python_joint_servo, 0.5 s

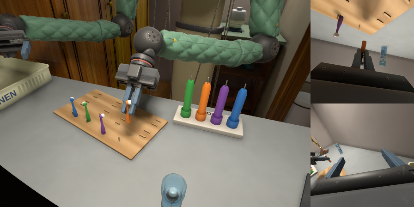R joints 13 3 6 90 78 -66 107, 837 -162 217, 55 83 -13, 83 -55 0, 110. L joints 2 17 -29 110 -23 -70 53, 704 174 112, 73 23 -64, -30 95 0, 10. Torso joints 945. Camera 1000 456 419, -68 -45 -58, -57 82 3
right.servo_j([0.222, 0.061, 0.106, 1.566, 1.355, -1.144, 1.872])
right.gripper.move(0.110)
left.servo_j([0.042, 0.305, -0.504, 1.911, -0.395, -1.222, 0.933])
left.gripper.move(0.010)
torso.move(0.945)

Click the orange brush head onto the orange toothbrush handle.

right.servo_j([0.223, 0.061, 0.106, 1.564, 1.354, -1.144, 1.873])
left.servo_j([-0.023, 0.206, -0.430, 2.022, -0.613, -1.514, 1.077])
left.gripper.move(0.000)
